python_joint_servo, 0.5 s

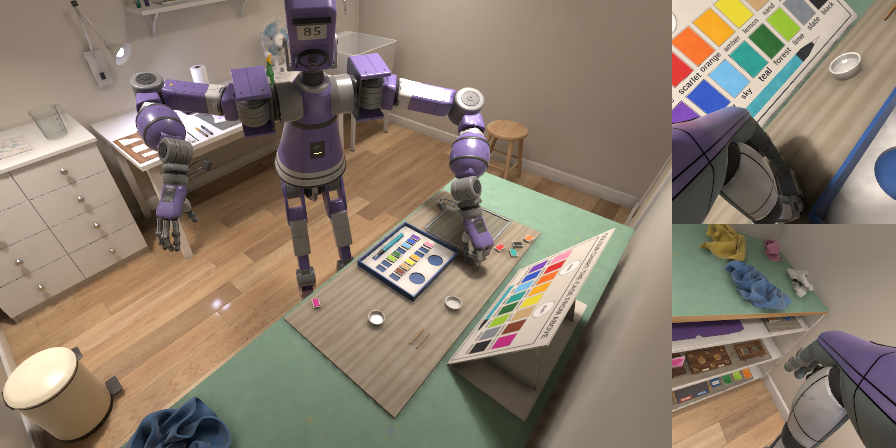R joints 85 116 -80 135 -123 52 -121, 312 -451 187, 0 0 -100, 91 -43 0, 96, tips 15 -12 123, 21 106 124, 4 106 125, -13 107 122. L joints 95 67 -108 95 43 -36 64, 516 361 24, 0 0 -100, -99 -11 0, 15, tips 15 -26 124, 15 -68 125, 6 -44 73, -10 -40 64. Torso joints 494. Base. Camera 1157 -237 854, -73 19 -65, 28 96 -3
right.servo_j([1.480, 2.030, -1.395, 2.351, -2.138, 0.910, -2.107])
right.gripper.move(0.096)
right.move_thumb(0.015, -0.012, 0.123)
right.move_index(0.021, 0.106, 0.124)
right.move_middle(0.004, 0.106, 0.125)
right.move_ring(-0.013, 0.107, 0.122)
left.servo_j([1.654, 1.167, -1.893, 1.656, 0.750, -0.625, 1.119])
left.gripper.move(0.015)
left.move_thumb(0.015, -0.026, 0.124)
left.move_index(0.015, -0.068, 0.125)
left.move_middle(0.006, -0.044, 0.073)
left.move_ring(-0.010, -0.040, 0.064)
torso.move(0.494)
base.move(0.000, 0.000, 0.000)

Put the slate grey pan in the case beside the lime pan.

left.servo_j([1.710, 1.197, -1.847, 1.788, 0.764, -0.787, 1.161])
left.gripper.move(0.000)
left.move_thumb(0.016, -0.032, 0.123)
left.move_index(0.016, -0.061, 0.124)
left.move_middle(0.006, -0.044, 0.067)
left.move_ring(-0.010, -0.041, 0.059)
